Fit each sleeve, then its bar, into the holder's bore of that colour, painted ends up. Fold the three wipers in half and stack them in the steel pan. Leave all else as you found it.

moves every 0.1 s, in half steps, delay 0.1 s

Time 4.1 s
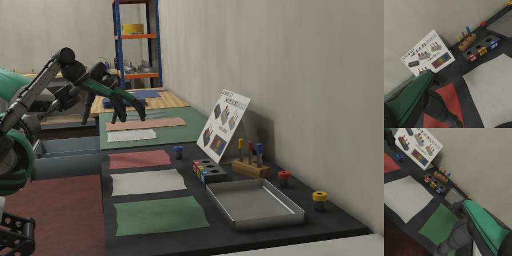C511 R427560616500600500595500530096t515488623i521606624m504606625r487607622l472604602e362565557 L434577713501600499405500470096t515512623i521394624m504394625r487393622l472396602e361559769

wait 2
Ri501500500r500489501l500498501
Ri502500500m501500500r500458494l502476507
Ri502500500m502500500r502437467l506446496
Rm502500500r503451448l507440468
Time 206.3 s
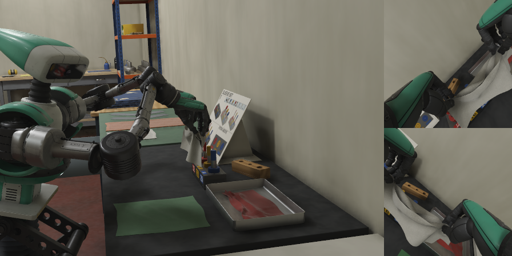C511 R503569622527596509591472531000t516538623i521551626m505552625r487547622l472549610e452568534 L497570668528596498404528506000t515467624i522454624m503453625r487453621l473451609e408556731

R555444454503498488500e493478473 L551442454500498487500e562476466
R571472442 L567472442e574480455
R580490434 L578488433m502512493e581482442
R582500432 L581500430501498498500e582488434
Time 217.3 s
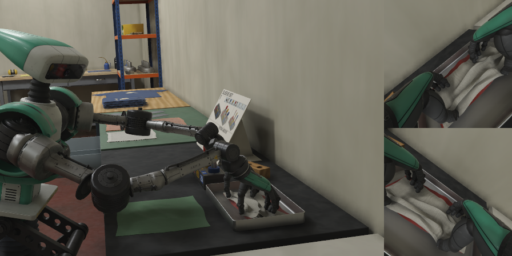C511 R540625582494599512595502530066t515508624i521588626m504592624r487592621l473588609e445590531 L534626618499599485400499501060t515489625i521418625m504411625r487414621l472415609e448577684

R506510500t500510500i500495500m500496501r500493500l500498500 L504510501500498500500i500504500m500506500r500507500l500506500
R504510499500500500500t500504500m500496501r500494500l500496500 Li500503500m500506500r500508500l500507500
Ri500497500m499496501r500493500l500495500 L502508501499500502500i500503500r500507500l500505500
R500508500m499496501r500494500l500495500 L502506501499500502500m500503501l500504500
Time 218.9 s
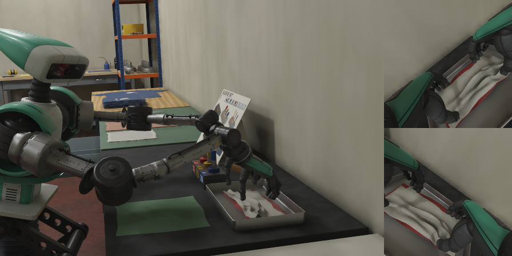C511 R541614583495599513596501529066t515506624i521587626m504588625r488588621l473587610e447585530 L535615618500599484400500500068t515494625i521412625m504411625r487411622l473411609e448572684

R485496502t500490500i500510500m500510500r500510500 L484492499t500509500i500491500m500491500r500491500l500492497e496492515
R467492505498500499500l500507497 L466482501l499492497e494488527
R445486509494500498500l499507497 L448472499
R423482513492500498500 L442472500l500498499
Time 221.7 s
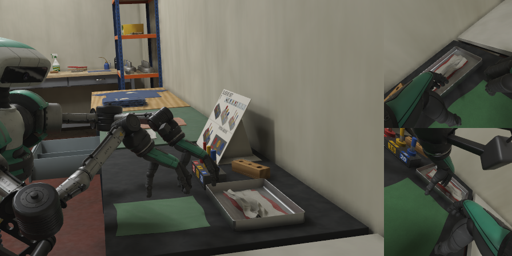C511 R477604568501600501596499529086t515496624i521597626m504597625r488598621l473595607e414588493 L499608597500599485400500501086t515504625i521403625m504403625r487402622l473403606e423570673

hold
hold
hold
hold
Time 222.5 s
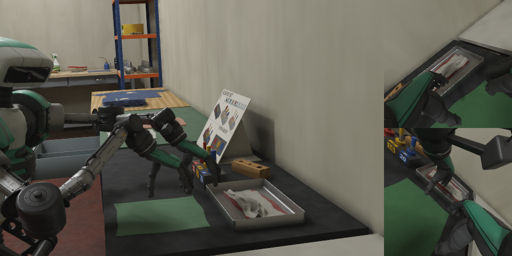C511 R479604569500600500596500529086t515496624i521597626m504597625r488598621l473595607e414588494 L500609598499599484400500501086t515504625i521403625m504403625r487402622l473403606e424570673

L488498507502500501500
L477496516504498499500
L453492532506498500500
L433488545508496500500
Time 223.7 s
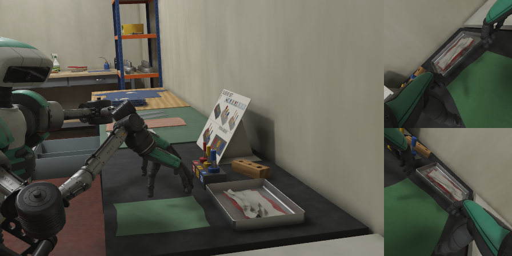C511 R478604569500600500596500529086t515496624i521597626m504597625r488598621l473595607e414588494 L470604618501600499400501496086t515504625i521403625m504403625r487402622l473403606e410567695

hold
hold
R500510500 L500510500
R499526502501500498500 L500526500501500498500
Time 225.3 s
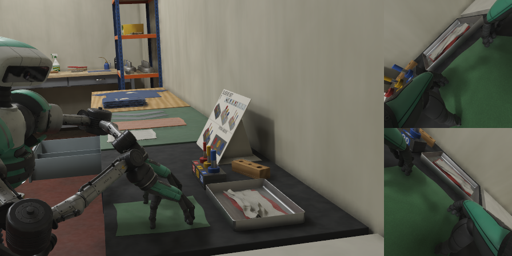C511 R479627570502600501596498529086t515496624i521597626m503597625r488598621l473595607e407597492 L470628619503600500400503495086t514504625i521403625m504403625r487402622l473403606e408576695

R498510499t500504500i500498500m501497500r500497500l500496502 Lt501498500i500503500m500503500r500503500l500503501
Rt500506500i500496500m501495500r500494500l500494502 L498508499t501496500i500505500m500505500r500505500l500504502
R498510499501500498500i500496500 Li500505500r500505500l500505502
Rt500508501i500496500m500494501r500494500l500496501 Lt501494500i500505500m500505500r500505500l500505501
Ri500496500m500494501r500494500l500494500 Lt501493500i500505500m500505500r500505500l500504501
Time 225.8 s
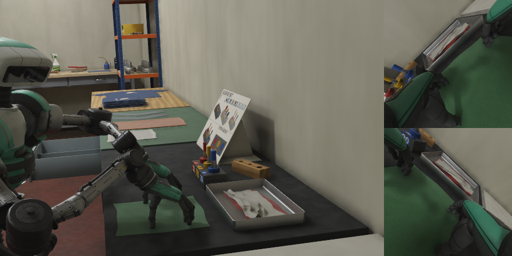C511 R478627570502600501596497529083t515496624i521593626m504596625r488593621l473589609e407597492 L470628619502600500400502495082t514504624i521408625m504405625r487407622l473408608e408576695

Rt501508501i500496500m500495500r500495500 Li500505500m500505500r500505500l500506500
Ri500496500r500495500l500496500 Lt501497501i500505500m500505500r500505500l500506500
Ri500496500m500495500r500495500l500495500 Li500505500m500505500r500505500
Ri500496500m500495500r500495500l500495500 Li500505500m500505500r500505500l499505500
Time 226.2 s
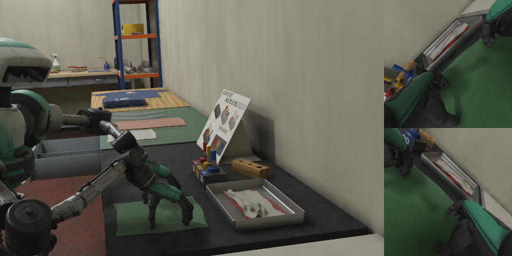C511 R478627570503600501596497529078t514497624i521588626m504592625r488586621l473583609e407597492 L470628619503600500400503495076t514502624i521414625m504408625r488413621l473416609e408576695

Rt501503501i500496500r500495500l500496500 Lt501498500i500505500m500505500r500505500l499506500
Ri500496500m500495500r500495500l500495500 Li500505500m500505500r500505500l500506500
Ri500495500m500495500r500495500l500495500 Li500505500m500505500r500505500l500506500
Rt500503501m500495500r500495500l500495500 Lr500505500l500506500
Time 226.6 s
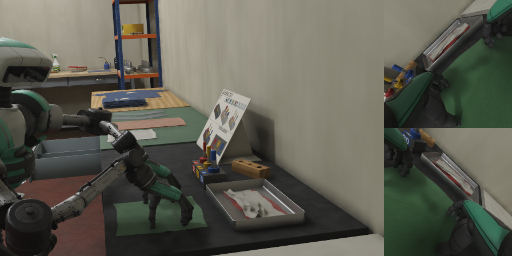C511 R478627570503600501596497529075t515496624i521584626m504590625r488580621l473577609e407597492 L470628619503600500400503495074t514504624i521418625m505412625r488419622l472423609e408576695

Rt501502500i500495500m500495500r500495500l500495500 Li500505500m499505500r500505500l500505500
Ri500495500m500495500r500495500l500495500 Lt501498501i500505500m499505500r500505500l500505500
Ri500495500m500495500r500495500l500495500 Li500505500r500505500l500505500
Rr500495500l500495500 Li500505500m500505500r500505500l500505500
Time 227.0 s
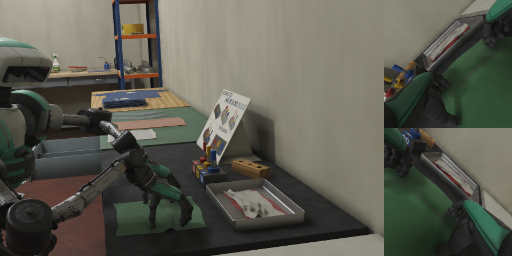C511 R479627570503600501596497529073t514496624i521581626m504586625r488573621l473570609e407597492 L470628619503600500400503495071t514504624i521420626m504415625r488426622l472430609e408576695

Ri500495500m500495500r500496500l500495500 Lt501498500i500506500m500505500r500505500l500505500
Ri500495500m500495500r500496500l500495500 Lt501499500m500505500r500505500l500505500
Ri500495500m500495500r500496500l500495500 Lm500505500r500505500l500505500
Ri500494500m500495500r500496500l500495500 Li500501500m500505500r500505500l501505500
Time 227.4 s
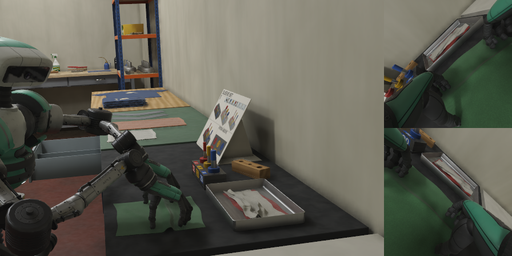C511 R479627570503600501596497529070t515496624i521579626m504583625r488567621l473564609e407597492 L470628619503600500400503495068t514504624i521422626m504421625r488432622l472436609e408576695

Rm500495500r500496500l500495500 Lm500505500r500505500l501505500
Ri500494500m500495500r500496500l500495500 Lm500505500r500505500l500505500
Ri500498500m500495500r500496500l500495500 Lm500505500r500505500l500505500
Ri499498499m500495500r500496500l500495500 Lm500505500r500505500l500505500
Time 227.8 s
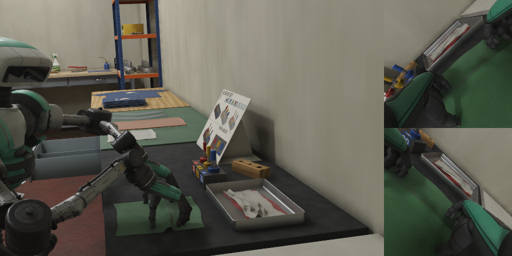C511 R479627570504600501596496529068t515496624i522578626m504579626r488562621l472557609e407597492 L470628619504600500400504495065t514504624i521422626m504426625r488439622l472443609e408576695

Rm500495500r500495500l500495500 Lm500506500r500505500l500505500
Rm500494500r500495500l500495500 Lt501482502i500509499m500504499r500489500l499488501
Rt501511501i500496499m500497499r500512500l499506501 Lt502465499i499517496m500509497l500482500
Rt501528501i500488498m500493498l501522500 Lt503452494i499522494m501512496r500490500
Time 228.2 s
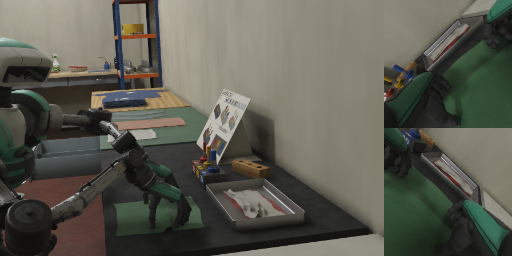C511 R479627570504600501596496529065t515496624i521576625m504577626r488556622l472551610e407597492 L470628618503600500400503495058t514502624i521428625m504428625r487437622l471441610e408576695

Rt502543497i500481496m500489497 Lt504454493i500516495m501510497r500499500l501494499
Rt503547493i500481495m500489497r500502500l501511499 Lt504459487i500518495m501516497r500506500l501505500
Rt504544491i500487496m500491498r500497500l500499499 Li500516497m500516498r500512500l500511500
Rt504539487i499484496m500485498r500491500l500491500 Lt502483492i499516496m500514498r500516500l500515500
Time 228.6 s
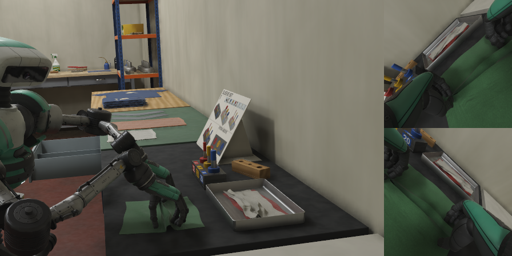C511 R477627570502600501596498529029t514517625i521557621m504566623r488570621l473571610e407597492 L469628619503600500400503495001t517460620i521446621m505442622r488434622l472432609e408576695

Ri499486497m500485498r500487500l500487500 Lt502481491i498518494m500510499r500514500l500514500
Ri499485497m500487499r500486500l500487500 Lt503478489i497519493m500510498r500510499l501510500
Rt503522489i500483494m501487497r500488500l500488500 Lt504476488i498521492m501510497
Rt504525488i500482493m501487496r500491500l501491500 Lt504473487i498522491m502510497
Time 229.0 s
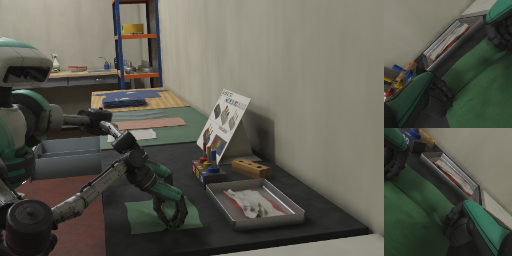C511 R479628570503600501596496529001t515537621i519550622m504555623r488556622l472558610e407597492 L470628618503600500400503495000t515462621i520450624m503454622r487451622l472449610e408576695

Rt504527487i501480493m501487496 Lt504470485i497522489
Rt504529486i499479492m500486495 Li497521489
Rt503531485i497478490m500485495 Lt504473486
Rt504533483i497478488m499486494 Lm502508495
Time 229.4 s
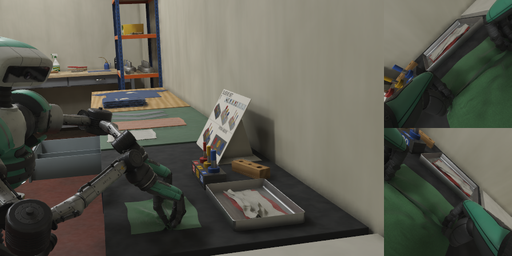C511 R479627570504600501596496529000t516534622i521548625m506550625r488548622l473549610e407597492 L470628618504600500400504495000t515458620i521455624m504456624r487453621l473451610e408576695

Rt504535483
hold
hold
hold
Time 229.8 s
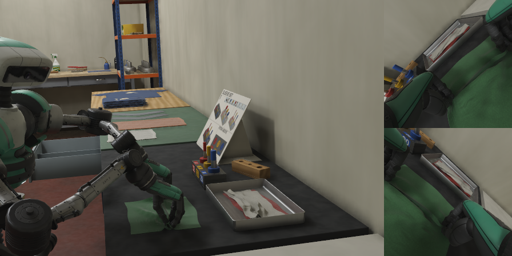C511 R479627570504600501596496529000t516535623i521548625m504548625r488547622l473549610e407597492 L470628619503600500400503495000t514458620i521454624m503456624r487453621l473451610e408576695

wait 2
R499508496 L499506502
R499502496 L499500502
R499498498 L501496502
R499492498 L502492501
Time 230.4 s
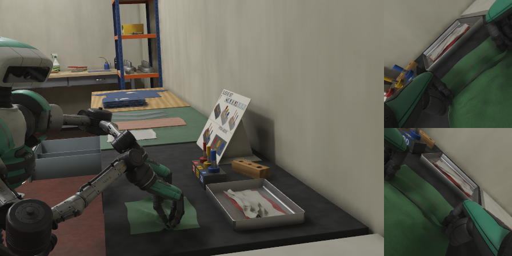C511 R479627570503600501596496529000t516535623i521548625m504547625r488547622l473549610e407597492 L470627619503600500400503495000t514457620i521454624m503456624r487453621l473451610e408576695

R499484498 L499484502
R499476498 L498476499
R500466500t504535482 L500466500
R500460500 L500460500e504478501
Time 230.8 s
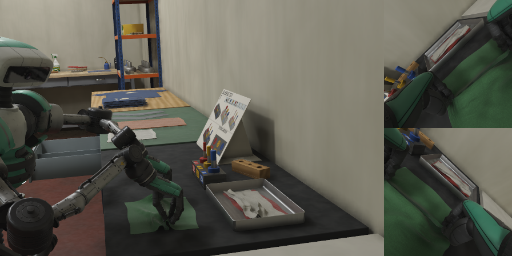C511 R478624570503600501596497529000t516535623i521548625m504547625r488547622l473549610e408596492 L470624619503600500400503495000t514457620i521454624m503455624r487453621l473451610e408575696

R500454500 L499456502
R500456500e515480500 L500456500
R500462500 L500464500
R500478500 L500476500
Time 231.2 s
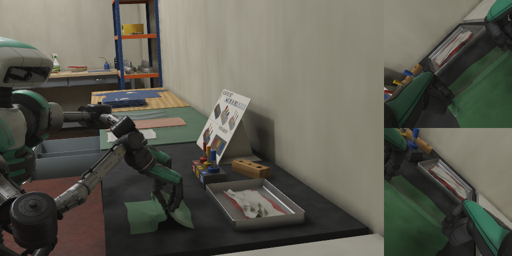C511 R478614570503600501596497529000t516535623i521548625m504547625r488547622l473549610e411592492 L470614619503600500400503495000t514457620i521454624m503455624r487453621l473451610e409570696

R500490500 L500488500
R500496500
hold
hold
hold
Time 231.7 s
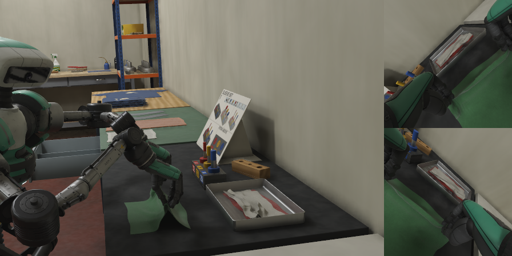C511 R478613570503600501596497529000t516535623i521548625m504547625r488547622l473549610e411592492 L470613619503600500400503495000t514457620i521454624m503455624r487453621l473451610e409570696

R498512499 L498512499
R498522499 L496522499
R494532498 L492532500
R488536497 L490536499
R482532497 L484532497
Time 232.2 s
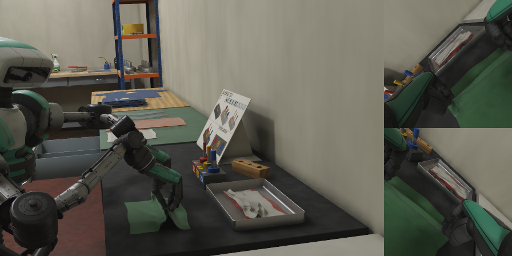C511 R478616570503600501596497529000t516535623i521548625m504547625r488547622l473549610e410593492 L469616619503600500400503495000t514457620i521454624m503455624r487453621l473451610e409571696

R476526495 L478524496
R474518497 L472518496
R472518496 L472516496
R474514497 L474516497
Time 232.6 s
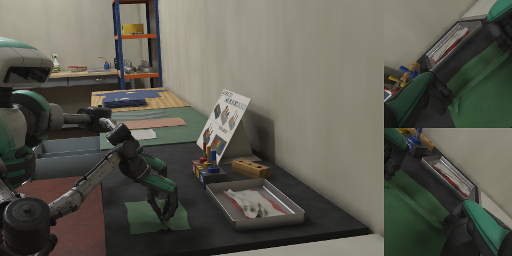C511 R474622569503600501596497529000t516535623i521548625m504547625r488547622l473549610e406595490 L465622618503600500400503495000t514457620i521454624m503455624r487453621l473451610e408574696

R478512496t504534484i497478488 L478514496t505476488e497500503
R488506497t502527489i498485493m501494496r500503500l499503500 Lt504482493i498513494m501503497r500497501l499497500
R494502498t500511497i499500498m500505499r500508500l499507500 L496500499t502498500i500498499m501493499r500492500l498491501
Rt499499501i500510500m500512500r500509500l500512500 Lt502509504i501488501m500486501r500491500l500488500
